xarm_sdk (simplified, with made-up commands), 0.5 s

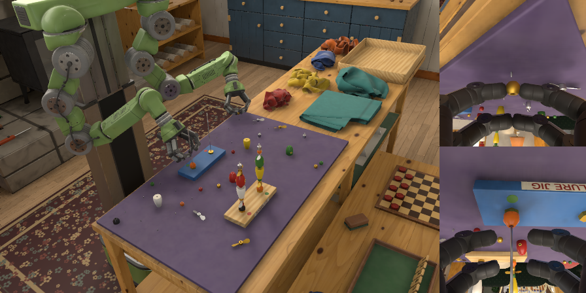R 399 -47 885, 63 4 -78, -7 100 -1, 30, tips 18 -23 131, 18 23 130, -18 23 130, -18 -23 130. L 347 351 848, 53 -46 -71, 65 76 0, 10, tips 18 13 130, 18 -13 130, -18 -7 130, -18 7 130. Base. Camera 1180 -847 1679, -52 64 -57, 81 59 -7
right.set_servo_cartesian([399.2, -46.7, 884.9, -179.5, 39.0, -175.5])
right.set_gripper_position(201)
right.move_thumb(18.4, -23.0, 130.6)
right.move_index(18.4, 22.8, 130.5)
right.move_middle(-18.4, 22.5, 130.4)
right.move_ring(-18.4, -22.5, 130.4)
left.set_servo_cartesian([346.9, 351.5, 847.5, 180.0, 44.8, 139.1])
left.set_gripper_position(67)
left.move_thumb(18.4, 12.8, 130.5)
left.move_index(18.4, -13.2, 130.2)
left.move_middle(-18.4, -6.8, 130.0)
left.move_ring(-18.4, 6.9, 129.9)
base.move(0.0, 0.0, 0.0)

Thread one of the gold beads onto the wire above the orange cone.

right.set_servo_cartesian([373.6, -58.3, 1005.1, -179.4, 38.9, -175.5])
right.set_gripper_position(167)
right.move_thumb(18.4, -20.6, 130.6)
right.move_index(18.4, 20.3, 129.4)
right.move_middle(-18.4, 19.9, 129.3)
right.move_ring(-18.4, -20.5, 130.4)
left.set_servo_cartesian([447.2, 297.7, 894.4, 180.1, 43.4, 129.1])
left.set_gripper_position(0)
left.move_thumb(18.4, 12.4, 130.2)
left.move_index(18.4, -10.4, 129.1)
left.move_middle(-18.4, -6.4, 129.6)
left.move_ring(-18.4, 6.5, 129.6)
base.move(0.1, -0.1, 0.0)
